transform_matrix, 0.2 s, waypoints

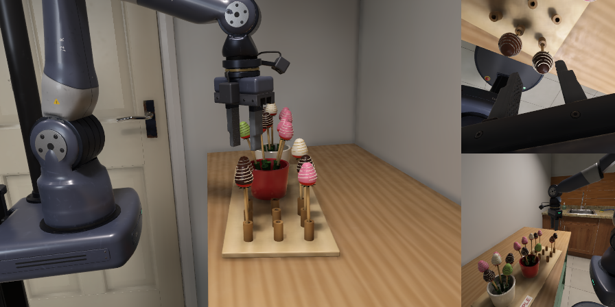R 406 -110 212, 0 0 -100, 56 -83 0, 44. Base. Camera 283 -774 371, 13 96 -26, 99 -15 -5
matrix: 0.826 0.564 0.002 0.406 0.564 -0.826 0.005 -0.110 0.004 -0.003 -1.000 0.212; gripper: 0.044
base: 0.000 0.000 0.000

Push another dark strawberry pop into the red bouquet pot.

matrix: 0.826 0.564 -0.001 0.398 0.564 -0.826 -0.002 -0.118 -0.001 0.001 -1.000 0.203
